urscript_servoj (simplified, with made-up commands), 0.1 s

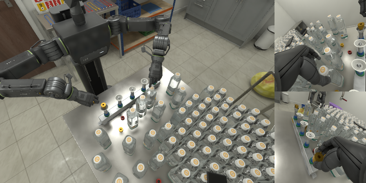R joints 115 75 -110 130 102 -50 18, 403 -175 199, -18 21 -96, 77 63 0, 19, tips 12 24 104, 20 56 105, 4 56 105, -8 34 49, -18 33 44. L joints 98 51 -83 104 96 -63 16, 523 121 250, -9 -10 -99, -75 66 0, 36, tips 13 -6 104, 12 -73 105, 5 -37 63, -8 -34 55, -18 -32 50. Torso joints 687. Base. Camera 831 -242 823, -43 38 -82, 64 77 3
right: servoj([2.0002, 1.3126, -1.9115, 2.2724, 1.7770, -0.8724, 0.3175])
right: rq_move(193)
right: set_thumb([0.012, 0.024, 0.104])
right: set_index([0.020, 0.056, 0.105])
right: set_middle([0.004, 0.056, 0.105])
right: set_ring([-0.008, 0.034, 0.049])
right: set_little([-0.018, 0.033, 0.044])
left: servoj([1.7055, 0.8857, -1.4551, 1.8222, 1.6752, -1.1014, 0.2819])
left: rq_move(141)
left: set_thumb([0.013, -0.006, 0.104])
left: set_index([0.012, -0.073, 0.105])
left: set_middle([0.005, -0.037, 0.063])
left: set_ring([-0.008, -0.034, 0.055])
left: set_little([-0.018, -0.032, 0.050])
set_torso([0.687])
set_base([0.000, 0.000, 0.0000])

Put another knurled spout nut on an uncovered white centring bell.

right: servoj([1.9832, 1.0538, -1.8930, 2.2294, 1.6291, -0.7885, 0.6421])
right: rq_move(241)
right: set_thumb([0.014, 0.041, 0.099])
right: set_index([0.019, 0.047, 0.102])
right: set_middle([0.004, 0.047, 0.101])
right: set_ring([-0.008, 0.035, 0.048])
right: set_little([-0.018, 0.034, 0.044])
left: servoj([1.7030, 0.8873, -1.4564, 1.8246, 1.6732, -1.0982, 0.2822])
left: rq_move(139)
left: set_thumb([0.013, -0.005, 0.105])
left: set_ring([-0.009, -0.034, 0.056])
left: set_little([-0.017, -0.032, 0.049])
set_torso([0.688])
set_base([0.000, 0.000, -0.0003])
